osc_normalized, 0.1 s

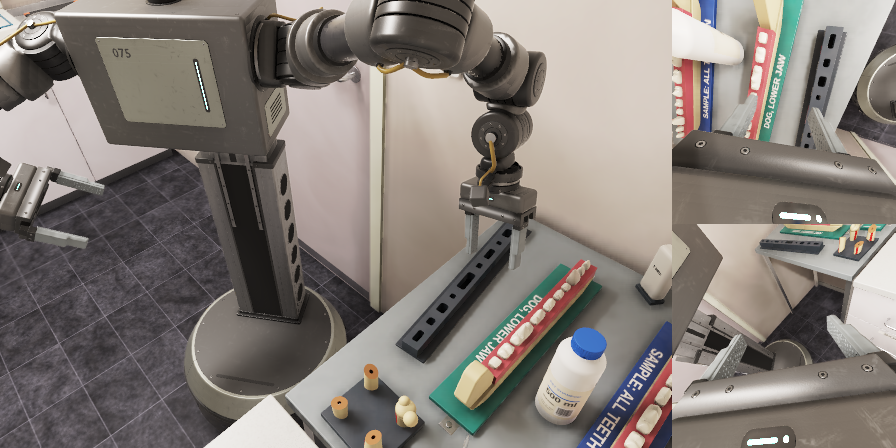R 355 -71 252, -31 79 -52, 95 28 -15, 110. L 271 613 181, 29 8 -95, -55 -80 -23, 70. Base. Camera 874 498 764, -72 -18 -66, -20 98 -5

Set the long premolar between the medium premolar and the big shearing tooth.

done
